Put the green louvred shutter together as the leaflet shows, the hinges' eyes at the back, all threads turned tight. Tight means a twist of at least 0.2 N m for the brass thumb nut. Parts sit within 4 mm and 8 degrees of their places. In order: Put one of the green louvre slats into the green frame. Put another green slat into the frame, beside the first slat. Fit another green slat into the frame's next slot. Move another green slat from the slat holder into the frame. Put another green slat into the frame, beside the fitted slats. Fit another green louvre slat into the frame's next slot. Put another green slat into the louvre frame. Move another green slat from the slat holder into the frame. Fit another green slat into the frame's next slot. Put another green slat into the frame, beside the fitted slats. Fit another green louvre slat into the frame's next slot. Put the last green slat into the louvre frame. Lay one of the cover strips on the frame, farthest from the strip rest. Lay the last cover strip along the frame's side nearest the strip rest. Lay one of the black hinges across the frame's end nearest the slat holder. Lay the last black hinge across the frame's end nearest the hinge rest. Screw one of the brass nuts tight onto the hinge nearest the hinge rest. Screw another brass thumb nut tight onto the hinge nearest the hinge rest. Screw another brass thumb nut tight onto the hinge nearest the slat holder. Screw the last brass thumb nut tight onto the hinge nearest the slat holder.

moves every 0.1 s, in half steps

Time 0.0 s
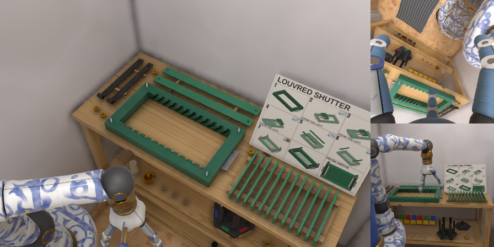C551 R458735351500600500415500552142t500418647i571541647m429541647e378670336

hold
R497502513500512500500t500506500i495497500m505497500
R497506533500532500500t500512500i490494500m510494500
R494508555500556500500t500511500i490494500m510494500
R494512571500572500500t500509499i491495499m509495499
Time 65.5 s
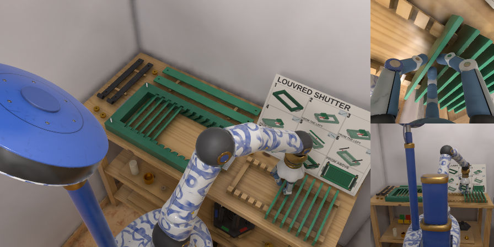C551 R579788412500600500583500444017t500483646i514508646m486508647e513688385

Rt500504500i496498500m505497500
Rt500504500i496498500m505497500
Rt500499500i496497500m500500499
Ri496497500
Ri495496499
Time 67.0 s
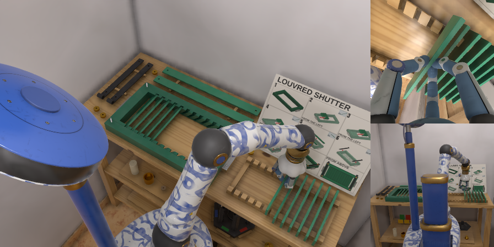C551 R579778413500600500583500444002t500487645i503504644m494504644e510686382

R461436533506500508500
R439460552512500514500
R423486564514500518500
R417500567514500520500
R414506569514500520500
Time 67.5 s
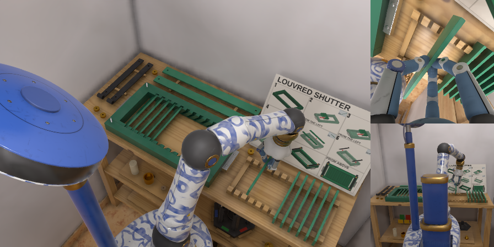C551 R563769426489599510582515445002t500487645i503504644m494504644e504683379

R414508569514500520500
R415506571514500520500
R416506568515500521500
R416506568515500521500
R416508568516502519500
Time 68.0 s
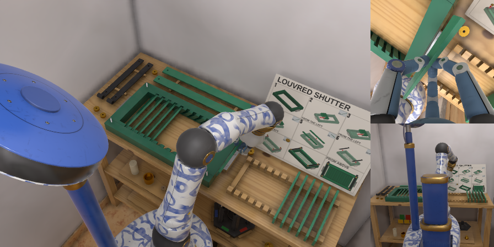C551 R540771445472593522578536448002t500487645i503504644m494504644e501683381

R415508571516502519500
R414508569516500519500
R415508571516500519500
R414508569515500521500
R416508568515500521500
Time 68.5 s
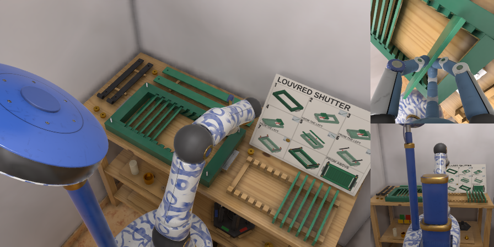C551 R517772464457584534570555454002t500487645i503504644m494504644e499684385

R418510569516500519500
R423518564514502515500
R431526558511502512500
R446532543506502508500
R462534531
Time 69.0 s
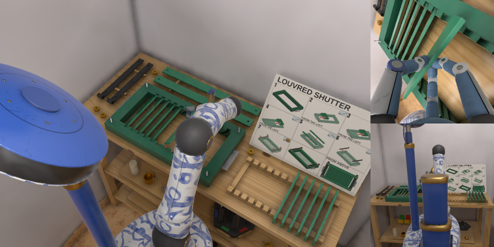C551 R498777480448574542562567460002t500487645i503504644m494504644e500687392

R479524515
R494508505503500501500
hold
hold
R496504502
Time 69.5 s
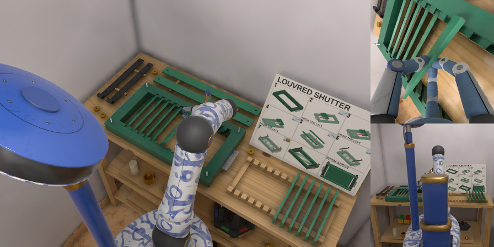C551 R495780482447573543562568461002t500487645i503504644m494504644e500688394

R495506503
R493510504
R491512505
R488512504
R487510502498498501500
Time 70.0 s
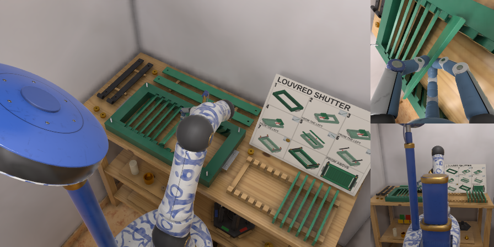C551 R494782483447573543562568460002t500487645i503504644m494504644e501689396

R487510502
R490514507498498501500
R489516510496496502500
R487520514495496503500
R485524514
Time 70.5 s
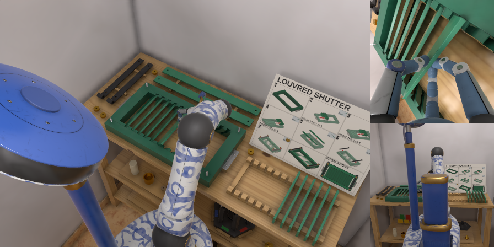C551 R490787485445574539562568460002t500487645i503504644m494504644e501691400

R482524514498498501500
R481522512
R487518509
R493510504
R498502501
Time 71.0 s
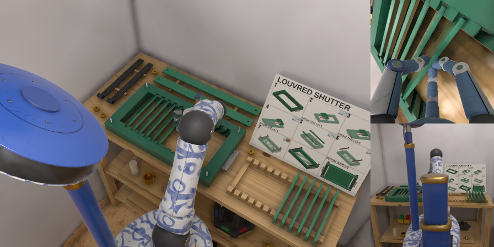C551 R486792488444574538562568460002t500487645i503504644m494504644e502694404

hold
hold
Rt500516492i482488486m518489487
Rt500501500i499500500m501500500
Rt500499500i501500500m499500500
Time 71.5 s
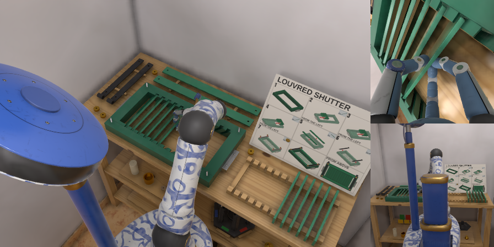C551 R486792488444574538562568460005t500485646i504505646m492505645e502694404

Rt500499499i501501499m499501499
Rt500499499i501500499m499500499
Rt500499499i502501499m499501499
Rt500495500i509504501m495503501
Rt500494501i512505502m494503502
Rt500496501i509503502m494503502
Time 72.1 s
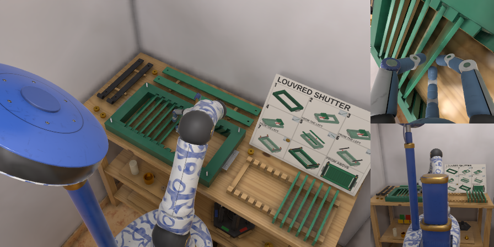C551 R486792488444574538562568460021t500478646i514510646m487509645e502694404

Rt500500501
R506490495t500502500m497501501
R520474487t500502500
R532460479498498501500
R540454473
